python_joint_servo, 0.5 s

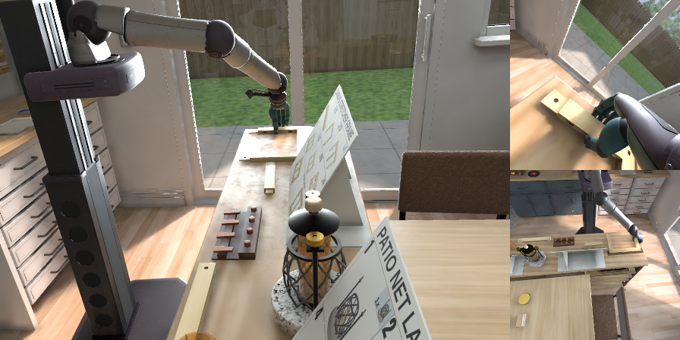R joints 0 101 58 55 -43 30 -60, 566 354 16, 1 -1 -100, 6 100 -1, 31, tips 16 23 124, 21 70 125, 4 69 125, -13 69 121, -28 67 109. Torso joints 917. Base. Camera 518 -1178 552, -3 91 -42, 100 0 -7
arm.servo_j([0.004, 1.763, 1.004, 0.964, -0.748, 0.522, -1.043])
arm.gripper.move(0.031)
arm.move_thumb(0.016, 0.023, 0.124)
arm.move_index(0.021, 0.070, 0.125)
arm.move_middle(0.004, 0.069, 0.125)
arm.move_ring(-0.013, 0.069, 0.121)
arm.move_little(-0.028, 0.067, 0.109)
torso.move(0.917)
base.move(0.000, 0.000, 0.000)

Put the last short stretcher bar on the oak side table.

arm.servo_j([0.004, 1.760, 1.002, 0.966, -0.749, 0.520, -1.040])
arm.gripper.move(0.055)
arm.move_thumb(0.015, 0.012, 0.124)
arm.move_index(0.021, 0.082, 0.126)
arm.move_middle(0.004, 0.081, 0.125)
arm.move_ring(-0.013, 0.080, 0.121)
arm.move_little(-0.027, 0.080, 0.109)
